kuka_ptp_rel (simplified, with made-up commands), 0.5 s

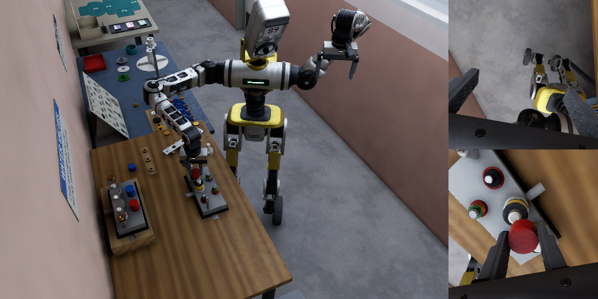R joints 98 46 -104 95 -85 81 -138, 473 -220 998, 0 0 -100, 11 -99 0, 35. L joints 9 144 26 92 -30 112 -156, 274 296 1380, 0 0 -100, 0 -100 0, 110. Torso joints 468. Base. Camera 1439 64 2097, -71 -12 -70, -14 99 -3

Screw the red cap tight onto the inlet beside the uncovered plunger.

R: PTP_REL {A1 -3.18, A2 -12.59, A3 2.12, A4 -6.85, A5 -0.39, A6 -0.70, A7 -16.29}
R: GRIP(29.1)
L: PTP_REL {A1 0.03, A2 0.08, A3 0.05, A4 0.03, A5 0.07, A6 0.00, A7 0.07}
